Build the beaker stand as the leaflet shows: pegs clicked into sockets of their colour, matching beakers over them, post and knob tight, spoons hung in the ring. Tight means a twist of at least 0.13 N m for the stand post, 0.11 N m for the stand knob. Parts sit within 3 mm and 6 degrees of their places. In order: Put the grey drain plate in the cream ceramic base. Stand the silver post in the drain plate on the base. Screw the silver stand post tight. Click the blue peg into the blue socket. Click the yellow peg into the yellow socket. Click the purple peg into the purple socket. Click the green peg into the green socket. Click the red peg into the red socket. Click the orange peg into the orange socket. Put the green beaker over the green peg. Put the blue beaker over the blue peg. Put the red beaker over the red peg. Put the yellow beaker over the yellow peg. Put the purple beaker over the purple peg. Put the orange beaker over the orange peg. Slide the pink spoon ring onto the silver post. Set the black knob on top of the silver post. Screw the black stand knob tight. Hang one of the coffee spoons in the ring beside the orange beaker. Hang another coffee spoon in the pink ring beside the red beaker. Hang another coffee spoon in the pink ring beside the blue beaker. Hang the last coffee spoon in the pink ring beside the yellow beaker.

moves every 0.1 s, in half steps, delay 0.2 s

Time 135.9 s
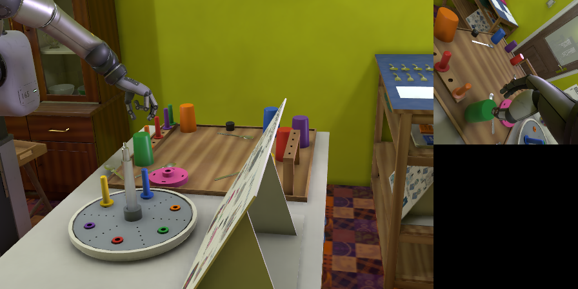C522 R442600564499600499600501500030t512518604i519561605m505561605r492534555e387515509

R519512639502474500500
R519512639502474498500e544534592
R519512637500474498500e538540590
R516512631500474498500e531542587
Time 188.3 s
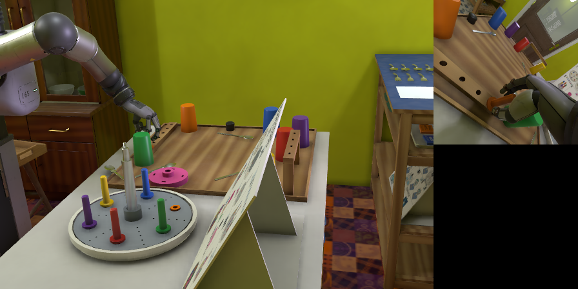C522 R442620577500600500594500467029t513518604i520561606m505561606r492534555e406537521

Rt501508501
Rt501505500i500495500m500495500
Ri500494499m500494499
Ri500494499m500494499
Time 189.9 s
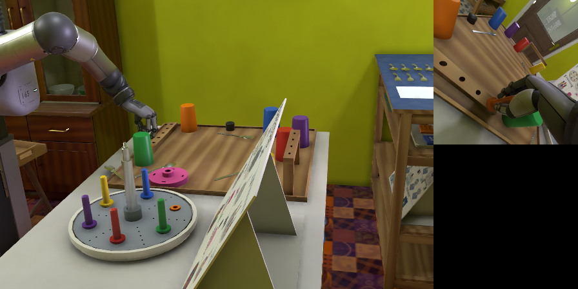C522 R441620577500600500594500467008t513527605i519547605m504549606r492534555e406537521

R522418482498504500500e475462471
R544430463498506500500e478478462
R570452440500510500500
R588474424500510500500
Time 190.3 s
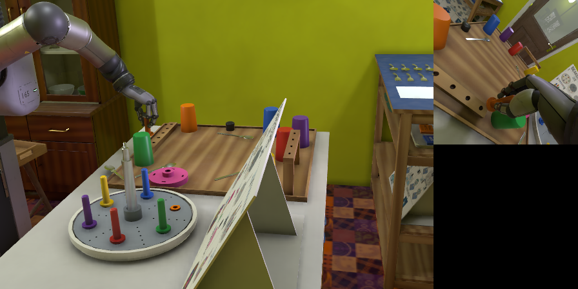C522 R444608576500600500594500466008t513528605i519547605m504549606r492534555e403531519

R597490411500512500500
R596498405500512500500
R585502396500514500500e494524458
R570506386500514500500e489524453
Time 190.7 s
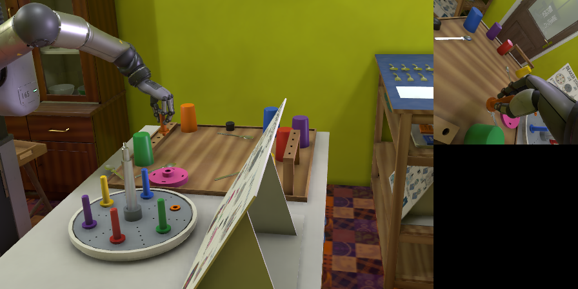C522 R458604563500600500592500460008t513528605i519547605m504549606r492534555e400531512

R555510375500514498500e482524446
R546510370500512498500e478522446
R542510367498512498500e476522448
R538510367498512500500e479522454
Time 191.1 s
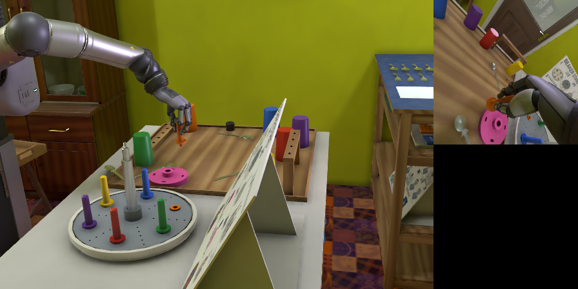C522 R470605543500600500588500453008t513528605i519547605m504549606r492534555e399535505

R530512366498514500500e477520456
R518514367500514500500e473520455
R500520367500514500500e466522449
R484522369500514498500
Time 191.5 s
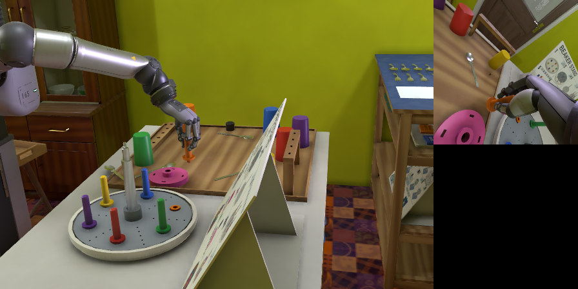C522 R476607520500600500585500447008t513528605i519547605m504549606r492534555e395538496

R472524370500514498500
R466524375500512498500
R468522393498510500500
R475516418498508500500
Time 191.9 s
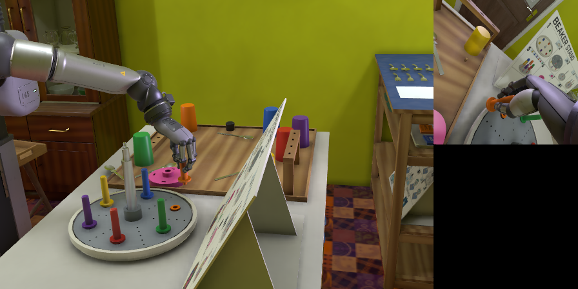C522 R473611498500600500580500440008t513528605i519547605m504549606r492534555e388542488

R485510449
R491504475
hold
hold
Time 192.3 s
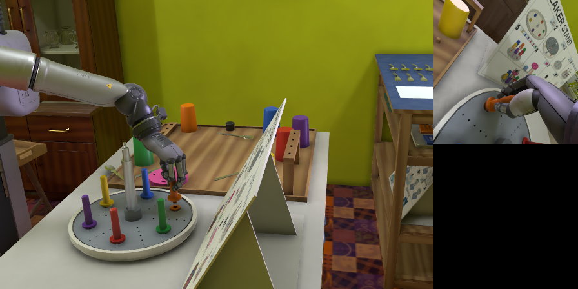C522 R469614484500600500577500437008t513528605i519547605m504549606r492534555e382543482

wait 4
R498496504
hold
hold
hold
R502500504496500500500e504506502
R504502504490500503500
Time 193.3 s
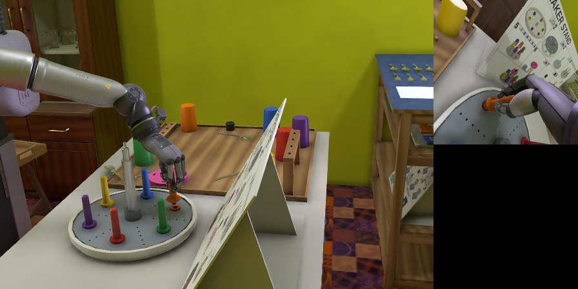C522 R469614484500600499577500437008t513528605i519547605m504549606r492534555e382543482

R504506504
R502510504
R498512502
R498512500
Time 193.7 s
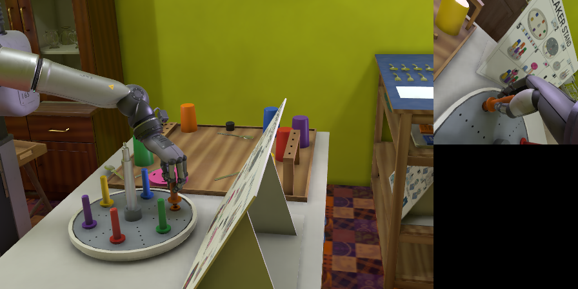C522 R470615484499600496577498437008t513528605i519547605m504549606r492534555e383544483

R498510502
R498510502
hold
hold
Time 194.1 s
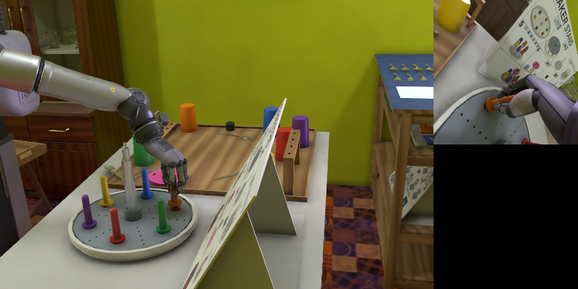C522 R470617484499600495577498437007t513528605i519547605m504549606r492534555e384544483

Rt499501500i499502500m500500499
Ri499504501
Rt499502499i499504500m499501499
Rt499504499i498504500m499499499
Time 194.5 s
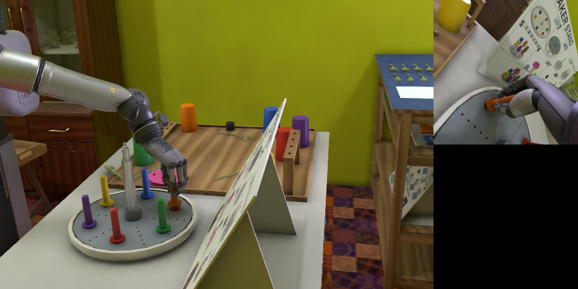C522 R470617484499600495577498437009t512527605i519548605m503550606r492534555e384545483

R500504502t500505498i499500499
R500512500504500500500t500506499i500498500m500496499
R500522500506500497500
R498528500508500497500
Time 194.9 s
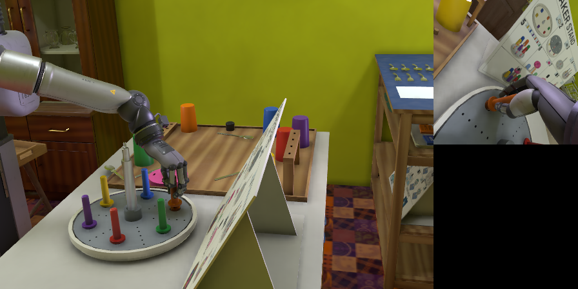C522 R470618484499600495577498437010t512529604i517552605m502551605r492534555e384545483

R498532500t499499500i500497500m502498500
R498536500504500500500i500496499m502496500
R500536500i500495498m502495499
R498540500t500502499i500495498m501494499
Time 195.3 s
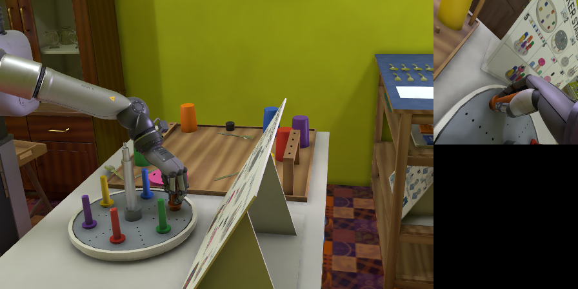C522 R470622484500600499577499437010t512527605i518550606m503550606r492534555e384547483

R496538502t501506498m500497499
R496540502t502511497i499499500m500498500
hold
Rt502507499i499504501
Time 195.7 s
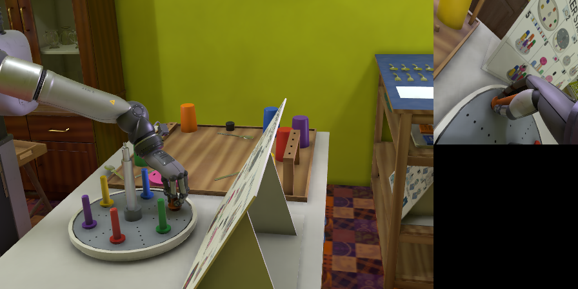C522 R470624484501600499577498437010t511524605i518546604m504548604r492534555e385548483

R496526500i499505502
R496516500i499506502
R496508500
R496500500i500506502
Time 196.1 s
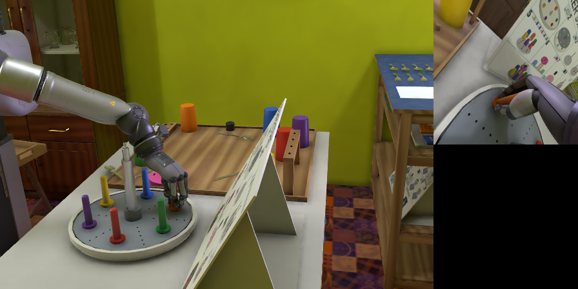C522 R470624484502600499578498437010t511525605i517547604m504548605r492534555e385548483

R498496500i501507502m500498500
hold
R498498502i501499500
Ri500496499
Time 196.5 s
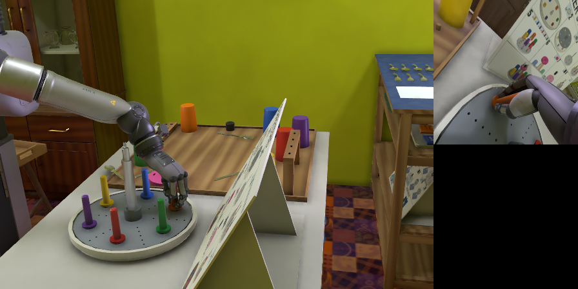C522 R470624484500600500578500437011t512526605i517551606m504549606r492534555e385548483

Rt501506499
hold
Rt500504500m500498500
Rt500501500i500499500m500499500
Rt500499500i500502501m500501500
Rt500497499i500504500m500502499
Rt500496500i500505500m500504500
Rt500495500i500506500m500504500
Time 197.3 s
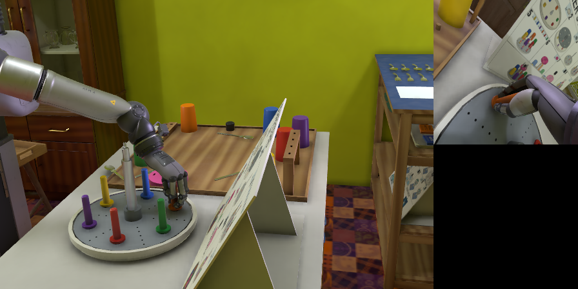C522 R470624484500600500577500437011t512526605i518551606m504550606r492534555e385547483

Rt500489500i500513500m500512500
Rt500483499i501518499m501523499
Rt500479499i501522499m501532497
Rm501519499
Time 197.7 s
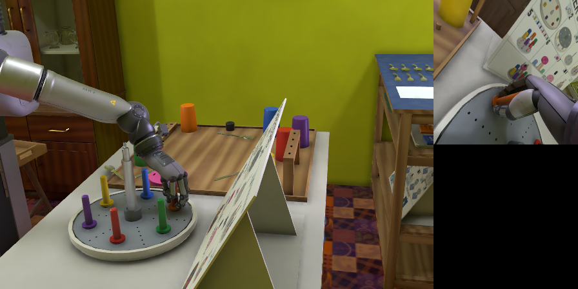C522 R470624484500600500577500437023t512521605i518557606m504555606r492534555e385547483

Ri501508500m501507500
Ri501502500
hold
Rm500499500
